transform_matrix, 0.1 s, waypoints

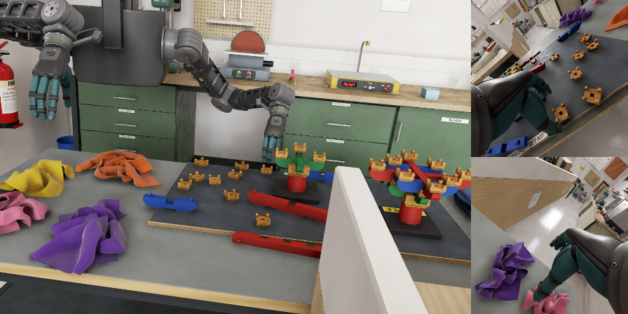R 636 5 304, 0 0 -100, 100 0 0, 96, tips 15 -12 123, 21 106 124, 4 106 125, -13 107 122. L 232 556 81, 0 0 -100, -97 22 0, 71, tips 15 -4 124, 23 -90 126, 7 -89 126, -10 -40 66. Base. Camera 1573 373 549, -94 5 -34, 2 100 7
right matrix: 0.000 1.000 0.000 0.636 1.000 0.000 0.000 0.005 0.000 0.000 -1.000 0.304; gripper: 0.096; thumb: 0.015 -0.012 0.123; index: 0.021 0.106 0.124; middle: 0.004 0.106 0.125; ring: -0.013 0.107 0.122
left matrix: -0.224 -0.975 0.001 0.232 -0.975 0.224 0.002 0.556 -0.002 -0.001 -1.000 0.081; gripper: 0.071; thumb: 0.015 -0.004 0.124; index: 0.023 -0.090 0.126; middle: 0.007 -0.089 0.126; ring: -0.010 -0.040 0.066
base: 0.000 0.000 0.000

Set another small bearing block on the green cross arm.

right matrix: -0.001 1.000 0.000 0.636 1.000 0.001 0.000 0.005 0.000 0.000 -1.000 0.304
left matrix: -0.230 -0.973 0.006 0.231 -0.973 0.230 0.000 0.555 -0.001 -0.006 -1.000 0.058; index: 0.024 -0.090 0.126; middle: 0.007 -0.090 0.125
